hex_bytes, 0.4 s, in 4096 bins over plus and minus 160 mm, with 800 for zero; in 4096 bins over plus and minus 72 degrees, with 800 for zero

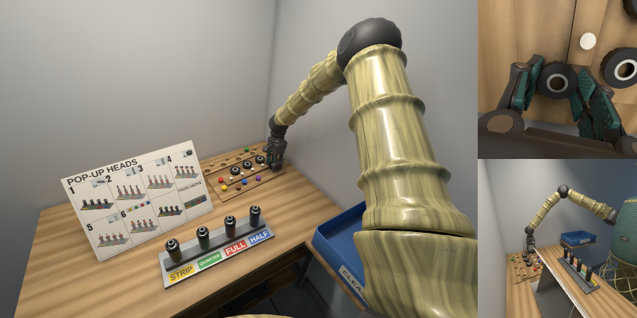R 176 679 802, 1 100 0, -37 1 93, 49. Base. Camera 712, 0 63 78, 100 0 0

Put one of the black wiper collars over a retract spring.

92D6CA4BA7FC80264CA44800800800
